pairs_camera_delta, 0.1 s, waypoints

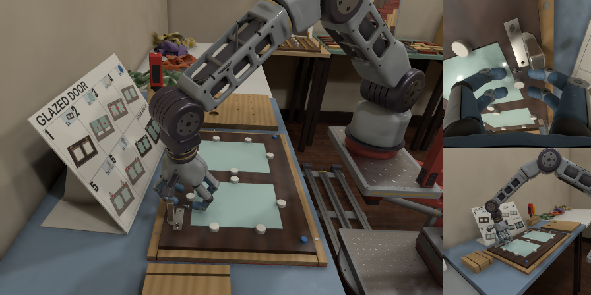R -76 120 744, 1 72 69, -96 -18 20, 32, tips 18 -23 130, 18 25 131, -18 24 131, -18 -24 131. Base. Camera 1356, 5 -85 -53

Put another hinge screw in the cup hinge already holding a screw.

position x=+1 y=-1 z=+1 rotation rx=+2.2 ry=+4.3 rz=+1.7 grip=-4 thumb thumb_x=+0 thumb_y=+1 thumb_z=+0 index index_x=+0 index_y=-3 index_z=+0 middle middle_x=+0 middle_y=-3 middle_z=+0 ring ring_x=+0 ring_y=+3 ring_z=+0 | base forward=+0 left=+0 turn_left=+0.0
